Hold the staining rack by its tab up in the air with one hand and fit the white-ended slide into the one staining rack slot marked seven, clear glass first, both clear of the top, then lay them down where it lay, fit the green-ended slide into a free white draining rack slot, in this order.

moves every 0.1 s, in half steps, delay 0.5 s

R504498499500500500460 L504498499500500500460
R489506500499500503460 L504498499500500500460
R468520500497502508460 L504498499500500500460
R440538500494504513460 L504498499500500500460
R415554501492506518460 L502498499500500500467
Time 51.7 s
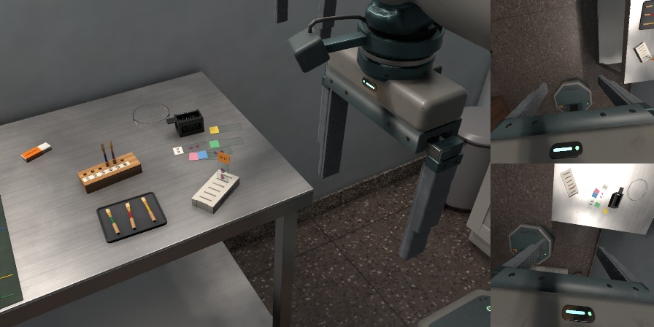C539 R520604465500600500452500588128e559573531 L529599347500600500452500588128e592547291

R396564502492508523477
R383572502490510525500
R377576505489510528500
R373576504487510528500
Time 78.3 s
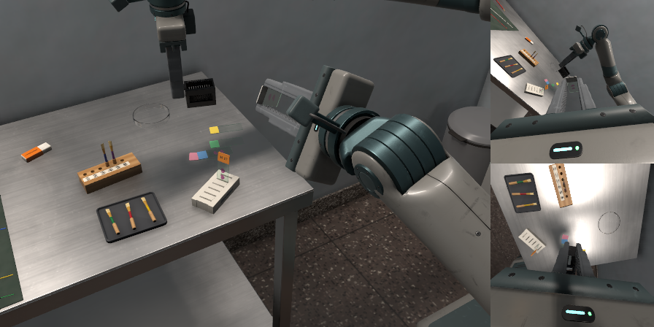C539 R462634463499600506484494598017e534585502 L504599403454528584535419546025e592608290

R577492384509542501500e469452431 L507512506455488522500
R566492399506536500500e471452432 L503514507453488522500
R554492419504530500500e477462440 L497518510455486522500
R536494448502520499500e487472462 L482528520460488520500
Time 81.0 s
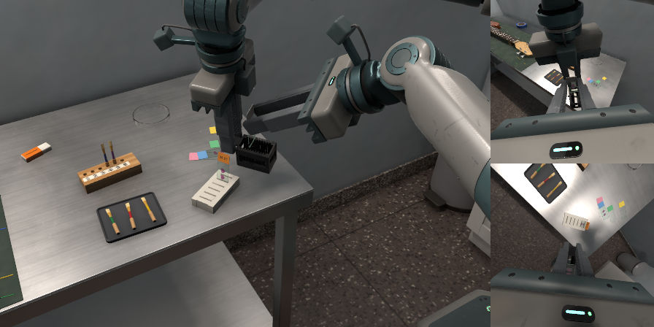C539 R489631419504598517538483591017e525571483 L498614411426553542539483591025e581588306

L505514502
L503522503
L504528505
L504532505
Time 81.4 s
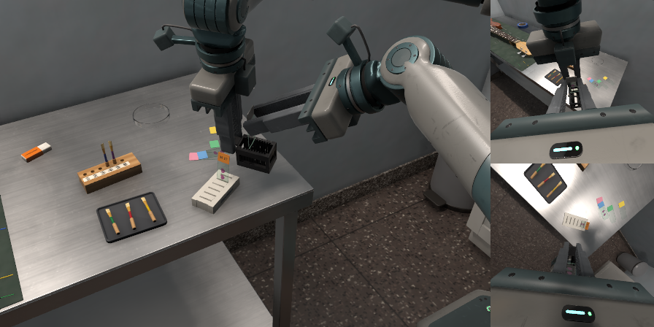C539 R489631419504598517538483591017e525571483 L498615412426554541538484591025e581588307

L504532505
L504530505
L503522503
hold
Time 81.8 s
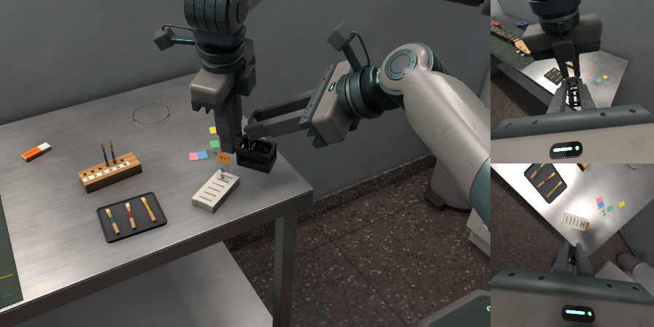C539 R489631419504598517538483591017e525571483 L498618412426553541538484591025e581590307

hold
hold
L504498499
hold
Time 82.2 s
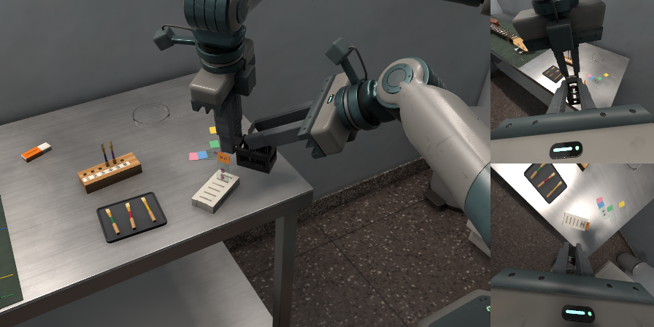C539 R489631419504598517538483591017e525571483 L498623413426554541538484591025e581593308

L504498499500500500512
hold
hold
hold
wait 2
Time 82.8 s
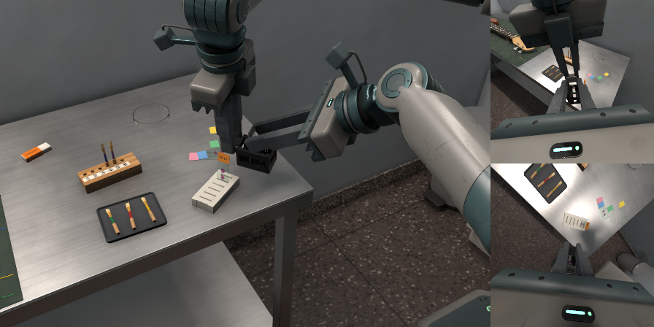C539 R489631419504598517538483591017e525571483 L498624413426553541538484591025e582594308

L506494498
L518486491
L535474480
L556458468
R501496502 L571446457
R490498519500492500500 L575442450e520474441
R477498541498484501500 L570446449e522476440
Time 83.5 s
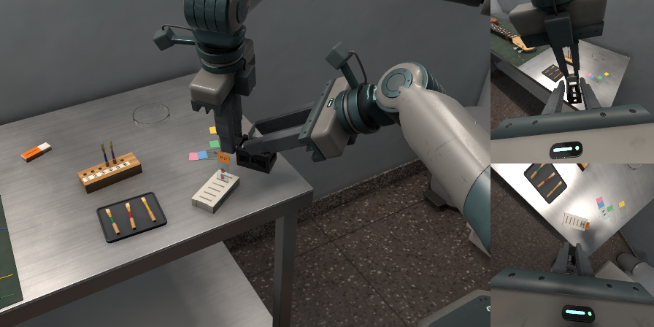C539 R489631419504598517538483591017e525571483 L499624413426554541538484591037e582594308

R458500570496474500500 L556458457
R445500592493468498500 L541466467
R437502608491462499500 L527480481
R433502616491458499500e532506565
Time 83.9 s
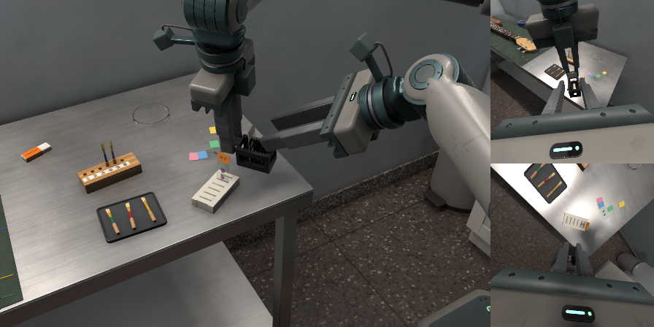C539 R489631419504598517538483591017e525571483 L507618408426553541538484591037e583592302

R430502619491456499500e532502561 L507494495
R428502620491456499500e528498549
R428502620491456499500
R429502622492456501500
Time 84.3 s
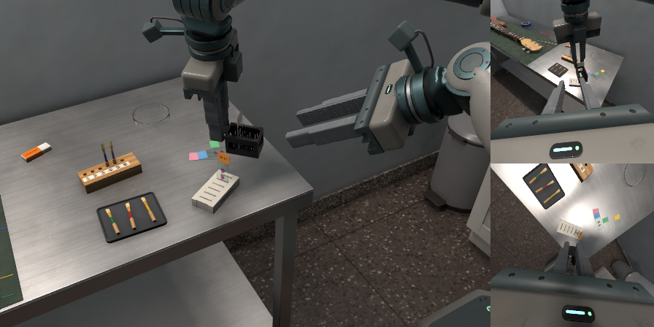C539 R483632429503599515525485596017e527572489 L515612402426553541538484591037e586588294

R429500622490456502500
R429502622492456501500
R432514618492458501500
R437532610492460501500
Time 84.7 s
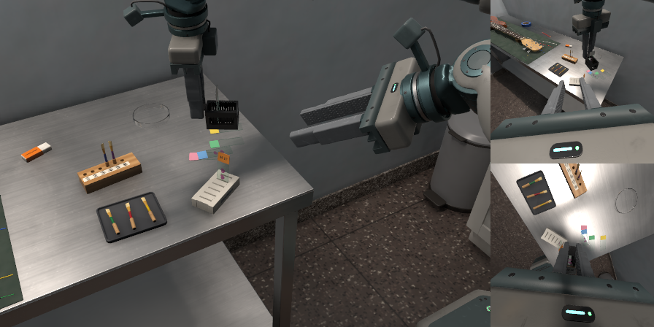C539 R471633448501600509502491600017e532573499 L516611401426554540538484591037e587587293

R451566585494468500500
R467598560496478501500e491534487
R483618532e490540485
R493622516501494502500
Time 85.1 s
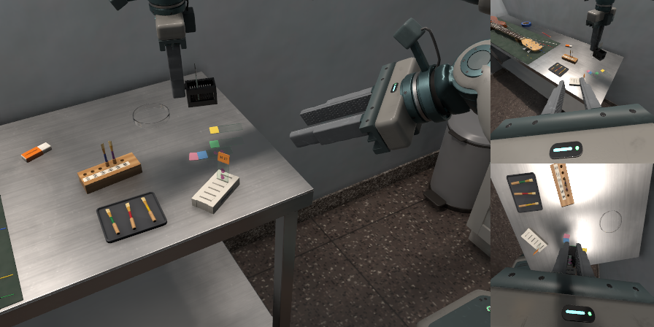C539 R460634467500600504479496598017e535574504 L516611401426554540538484591037e587587292

R500606504 L504498499
R502586499
R504560499
R504540499
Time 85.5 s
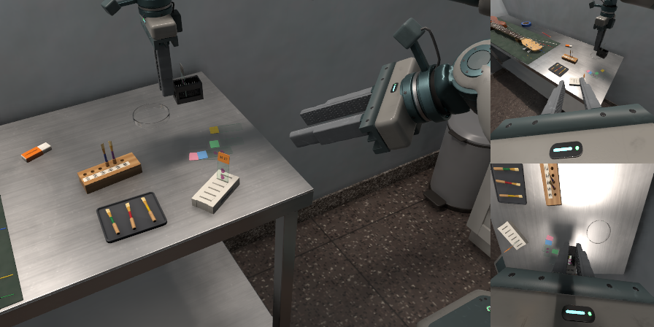C539 R452644480500600500463500593017e535577503 L516611401426554540538484591037e587587292

R504520499
hold
hold
hold
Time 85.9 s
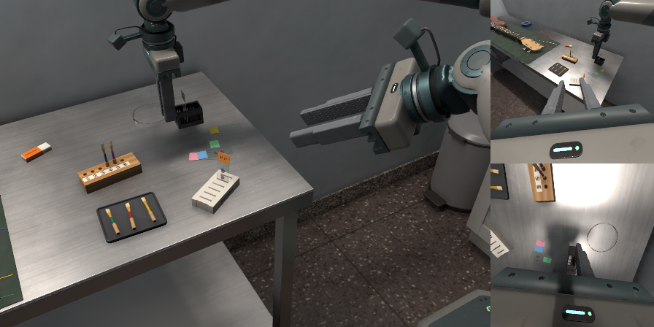C539 R451661482500600500461500592017e534583502 L516611401426554541538484591037e587587292

hold
R504496499500500500515
hold
hold
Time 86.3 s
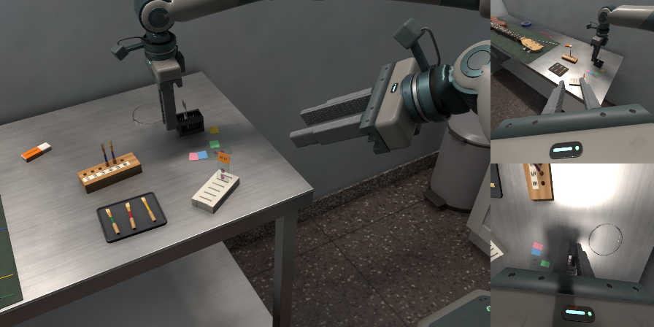C539 R451665482500600500461500592017e534586502 L516611401426554541538484591037e587587292

hold
hold
hold
R502484499
R504462499
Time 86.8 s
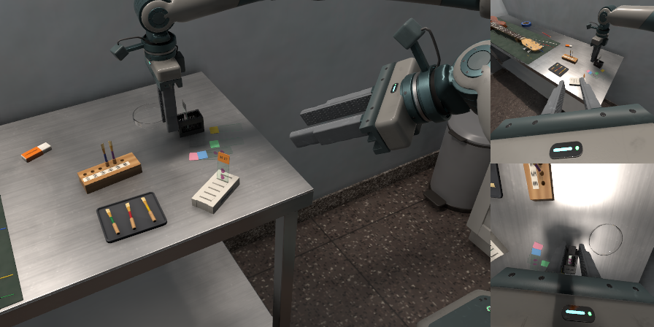C539 R451665481500600500461500592032e534586502 L516611401426554541538484591037e587587292

R506430500
R510400498
R535394495502504495500
R575414488506510487500e515466528
R615446481507514478500e527476541
R641472476509518473500
R651492476508518471500
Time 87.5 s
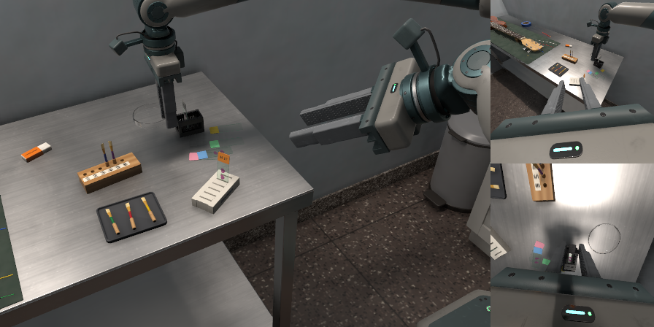C539 R451661481500600500461500592032e534584503 L516611401426554541538484591037e587587292

R654504472507520469500
R635530478508518471500
R600564483506514476500
R563588491504510483500
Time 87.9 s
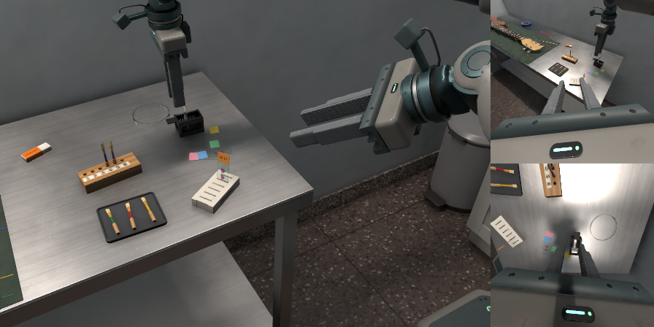C539 R460647480504600502465500594032e538579508 L516611401426554541538484591037e587587292

R532590494502506489500
R516570496
R507540497
hold
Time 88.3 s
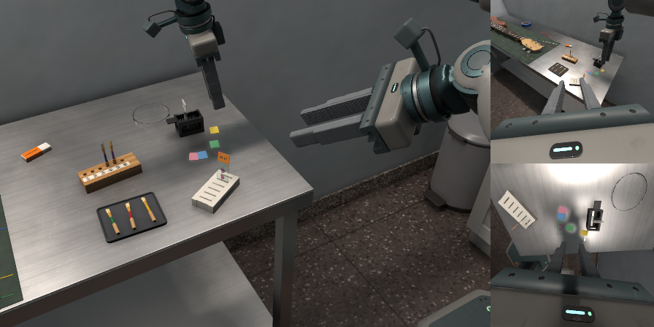C539 R482647476519598505474500597032e543579515 L516611401426554541538484591037e587587292

R504504500
hold
hold
R502498499
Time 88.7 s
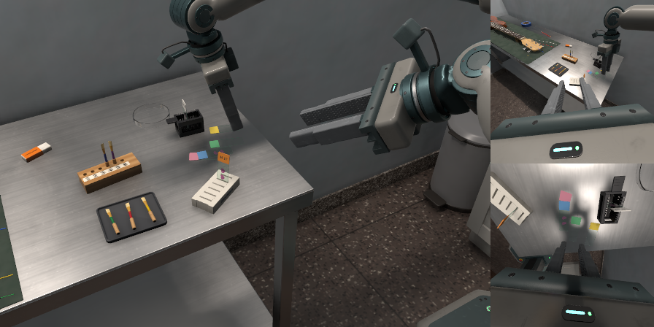C539 R489661475526596506479500598032e543583515 L515611401426554541538484591037e587587292

hold
hold
R501498497
hold
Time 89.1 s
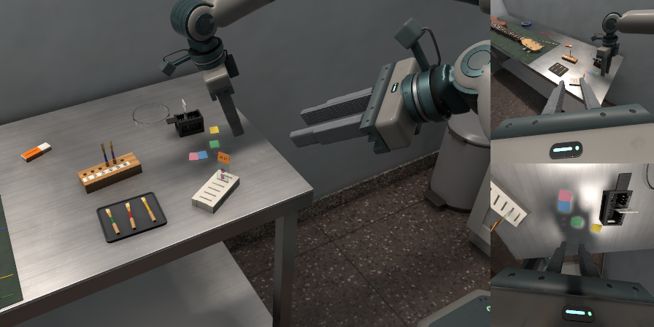C539 R490663475527596506479500598032e543584515 L516611401426554541538484591037e587587292

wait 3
R500514500
R500528500
R498538501e488506485
R500538500e488508485
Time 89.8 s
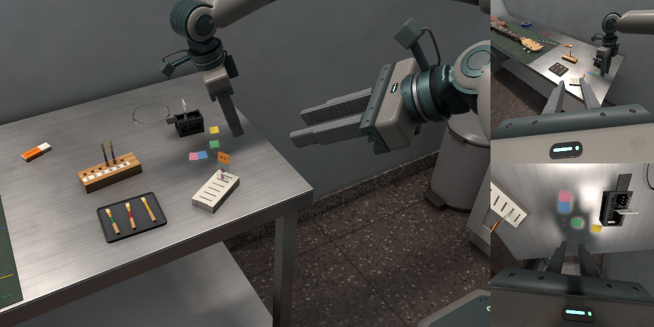C539 R489663474527596506479500598032e543584515 L516611401426554541538484591037e587587292

R500530500
R502522499500502500500
R502514499
hold
hold
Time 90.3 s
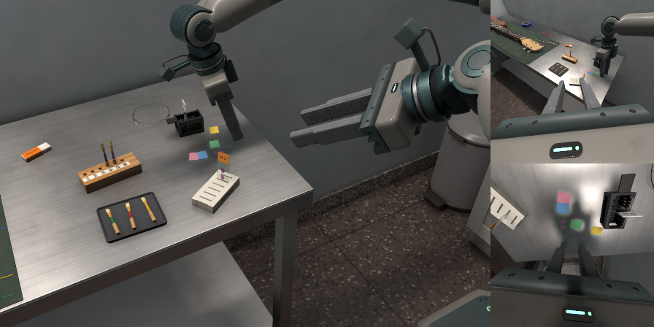C539 R489667475527596506479500598032e543585514 L516611401426554541538484591037e587587292

hold
R503504501500500500497
hold
R503504501500500500497
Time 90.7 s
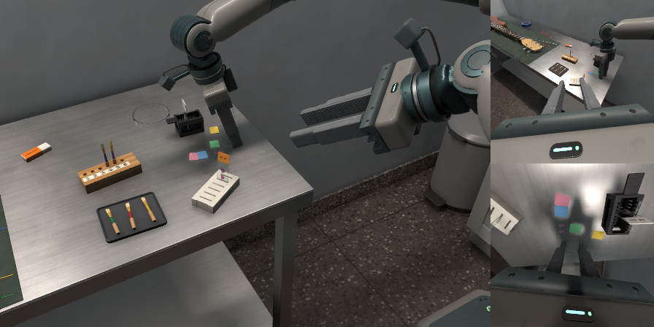C539 R489671475527596506479500598032e542585513 L516611401426554541538484591037e587587292

hold
R504504499500500500497
hold
R504504499500500500497
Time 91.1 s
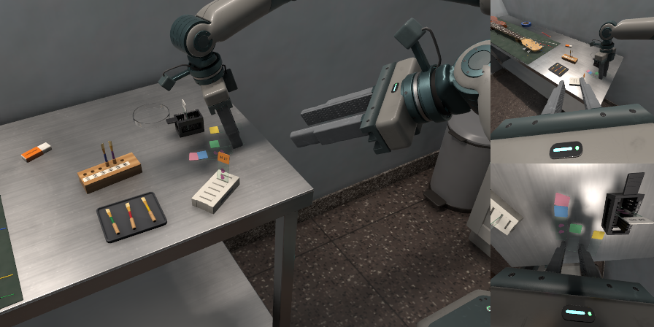C539 R489671475527596506479500598031e542586513 L516611401426554541538484591037e587587292

hold
hold
hold
R504490500 L501498497506500493500
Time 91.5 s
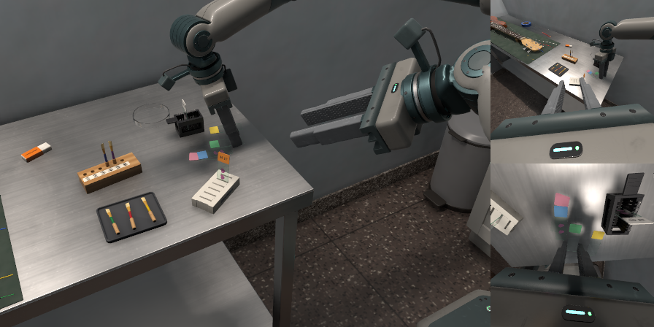C539 R488671475527596506480500598026e542586513 L516611401426554541538484591037e587587292

R504474500 L500500494509500486500
R503448501 L498502488517498478500
R503422501 L498500484523498472500
R504398499 L500502483528498466500
R503382497501498502500 L499502481529498463500
R504374488500492504500 L499504481530498461500
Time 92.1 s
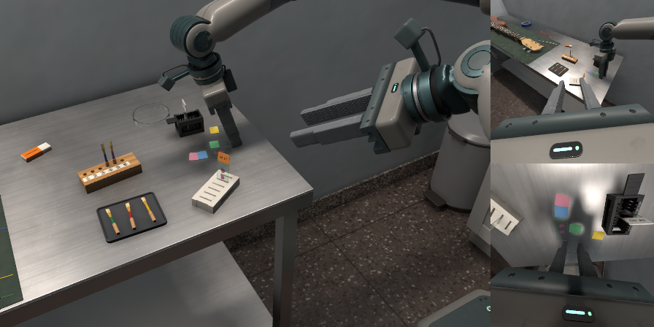C539 R489671474527596506479500598026e542586513 L516611401426554541538483591037e587587292

R507376478497486508500 L497502482532498460500
R510394464492478514500 L497500482532498460500
R511416451489472517500 L497498482534498459500
R512440442487466522500 L499498481532498460500
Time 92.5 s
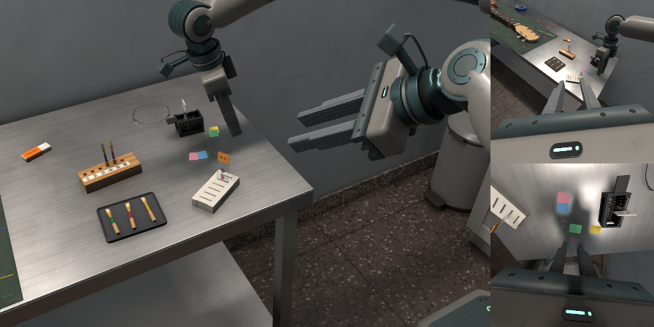C539 R489662475527596506480500598026e543583515 L515611399434559546534469589037e589588290

R512456437487464522500e511484511 L497498482532496460500e505518496
R514466437486464525500 L497498482532496460500e505538502
R514470437486464525500 L497496482532496462500e504540505
R513472435486464525500 L499498481532498462500
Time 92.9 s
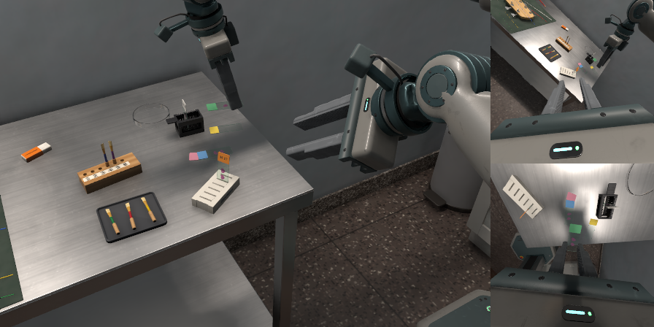C539 R489643472523597506474501596026e544578516 L514612396447564555524448582037e590590287

R513472435485462523500 L497498482532498462500
R513472435485462523500 L497496482532498460500
R513472435485462523500 L497496482532498460500
R513472435486464525500 L497494482532498460500
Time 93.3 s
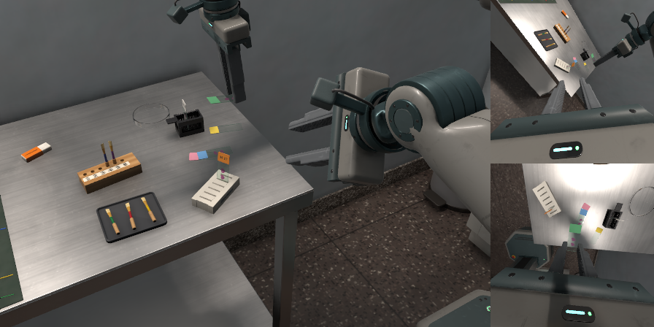C539 R490635463510599502456502590026e546576519 L513612393460564566509431572037e592593285

R515472432486464525500 L497494482532498460500
R515470432484464525500 L497494482532498460500
R515470432486462525500 L495494482532496460500
R515470434486462525500 L495494481532496460500
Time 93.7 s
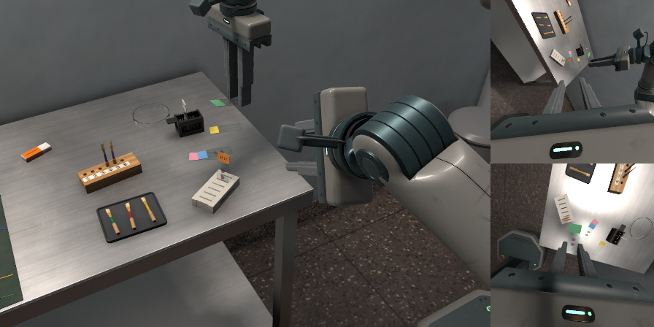C539 R492631453497600496439502579026e548575521 L512612391472559576492420559037e592599286

R517470433485462523500 L494492479532496460500
R517470433485464523500 L494494479532498460500
R517470433485464523500 L495492481532498460500
R516470431484462525500 L495492481532498462500
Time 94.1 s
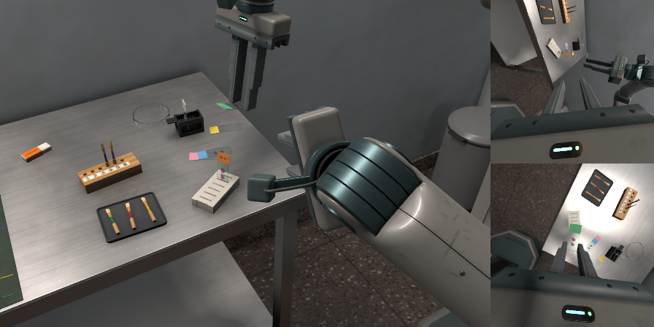C539 R493627443486598487424498565026e549575522 L511612388483550585473415545037e592604289

R518470431484462525500 L494492479532496462500
R519470433484462525500 L493492477532496460500
R519468433486464525500 L491490478532496460500
R519468433486464525500e499496498 L492490479532498460500
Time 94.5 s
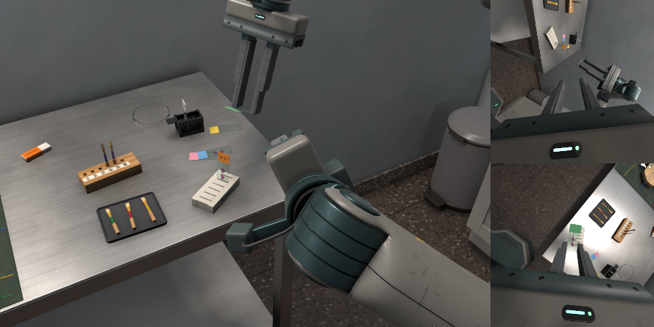C539 R495623432477594476413491549026e550575523 L510611385492538592453417530037e592609292

R518468431486462525500 L492490479532498460500
R521468432486462525500 L491490482532498460500
R521468432486462525500 L491490488532498460500
R520470434485464523500 L491488514529498465500
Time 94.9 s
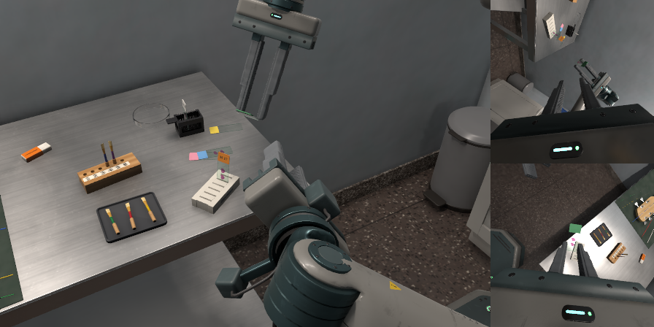C539 R497619422471588463407482532026e551575523 L509610382497523597436425515037e592613295

R519470439485466523500 L492486542525498471500
R518474446488472520500 L495488560516498481500
R516478457489476517500 L497490565
R512484470 L501492547
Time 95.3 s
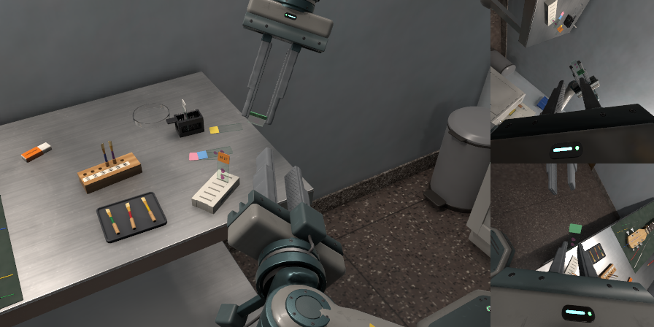C539 R500614411468581451405472514026e550575523 L507609378499507600420440503037e591616299

hold
R505494492
hold
hold
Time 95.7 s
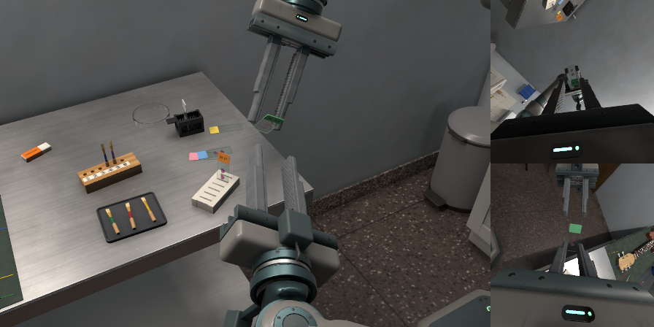C539 R502610402469573440408461499026e549575522 L505608383498493600411455495037e591620304

hold
hold
hold
hold
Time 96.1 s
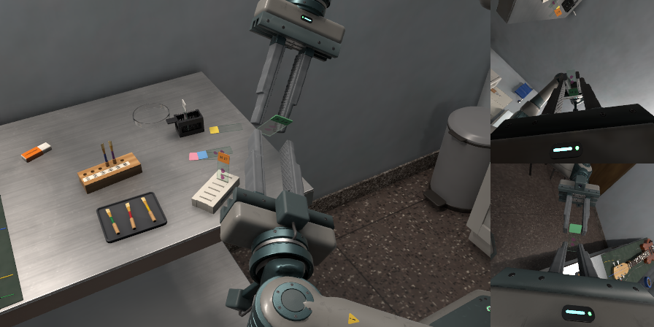C539 R503608398470570436410456495026e549576521 L505607389497492600410456494037e590621307

R504500500
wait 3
L503496514
L504494526
L506492536
L505492535500502500500
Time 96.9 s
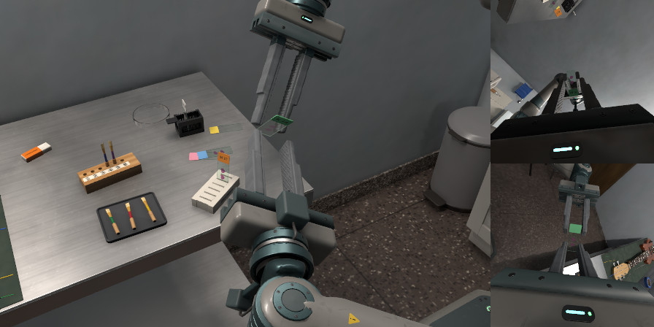C539 R503608398470570435410456495026e549576521 L505607389497492600410456494037e590621307

L506494526
hold
hold
hold
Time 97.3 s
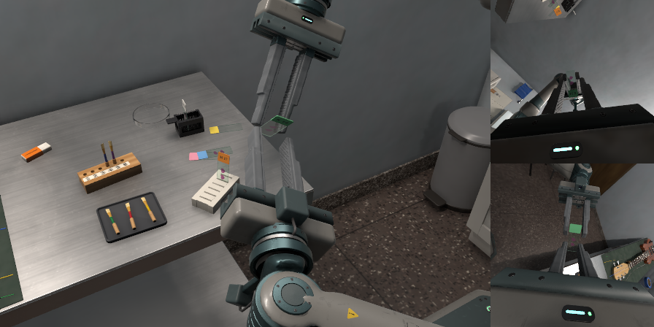C539 R504609398470570435410456495026e549576522 L505607391497492600410456494037e590621307

hold
L502496499500500500497
hold
L504496499500500500497
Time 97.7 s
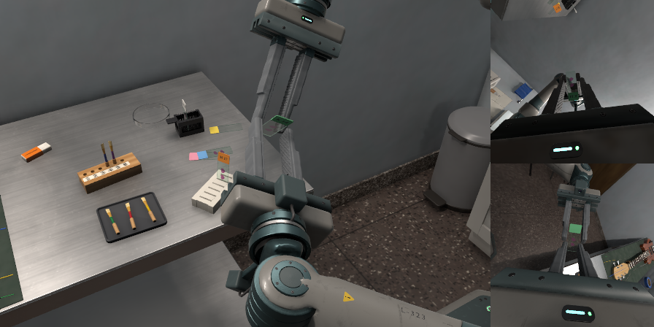C539 R504609398470570435410456495026e549576522 L505606395498492600410456495037e589621310

L504498499
L504498499500500500497
hold
L504498499500500500497
hold
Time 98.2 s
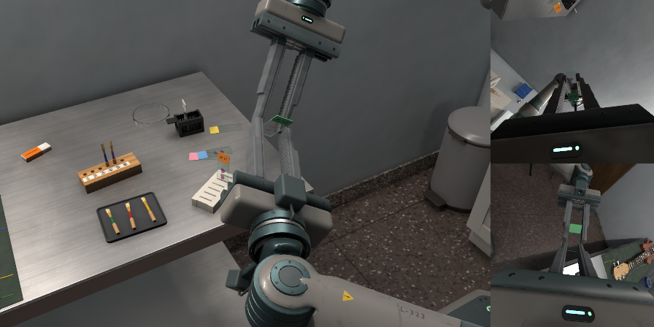C539 R504609398470570435410456495026e549576522 L505606395498492600410456495031e589621310

R504498499 L504496499500498500497
hold
hold
hold
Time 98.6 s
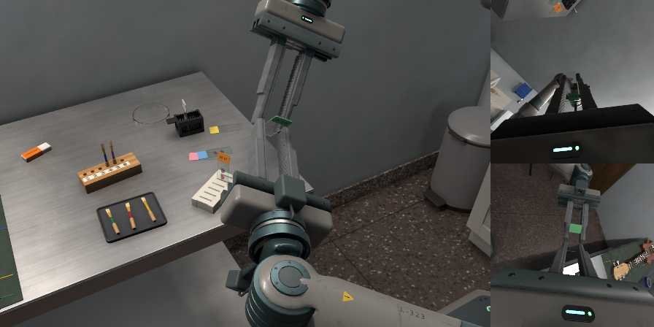C539 R503608398470570435410456495026e549576522 L505606395498492600410457495026e589621310

hold
R504498499500498500513
hold
hold
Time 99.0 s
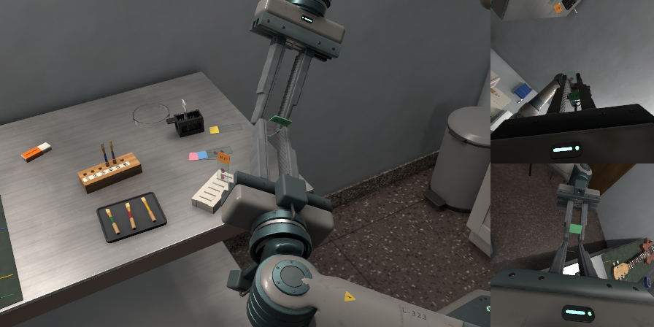C539 R503608398470570435410456495026e549576522 L505606395498492600410457495025e589621309

hold
hold
hold
R505496502504504500500 L503502501496500501500
R507494506511510502500 L500508500487498501500
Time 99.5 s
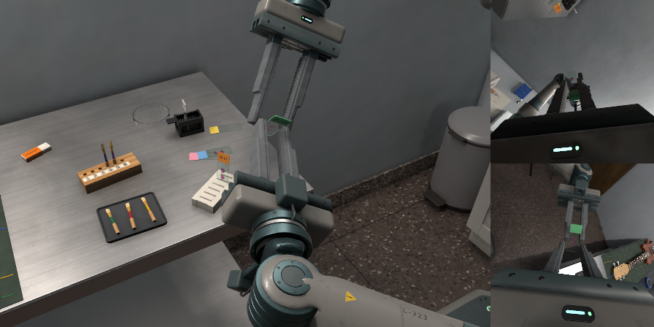C539 R504609398470570435410457494039e549576521 L505606395498492600410457494025e589621309

R509494507518516502500 L496516501477496500500
R508496505526522501500 L494522502468494500500
R506502504530526499500 L494526502461492498500
R503510501535530497500 L493530503454490498500
R499516498537530496500e435468409 L492534501452490497500
R498518494539532496500 L491534504450490498500
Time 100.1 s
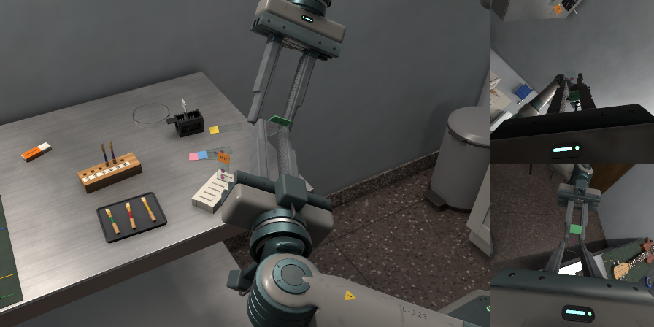C539 R504608399469571437410456495039e549575521 L505607395497494600410456495025e589621309

R497516493539530496500 L493534503450490498500
R497516493538530494500 L493532503452490499500
R497514493536526493500 L493528503457490499500
R499510492531524492500 L494524502461492500500
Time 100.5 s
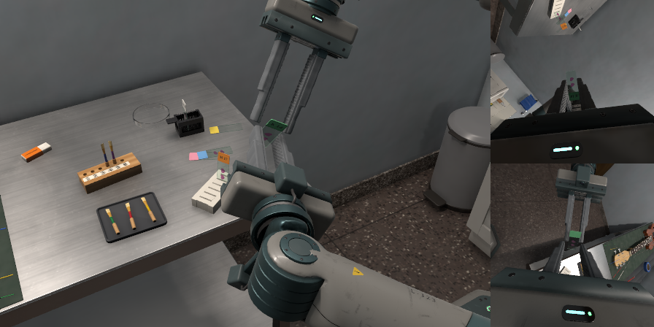C539 R504609399463579452410457500039e542573514 L503611396494513599410457500025e588615305

R500508494524518495500 L496518501470494499500
hold
hold
hold
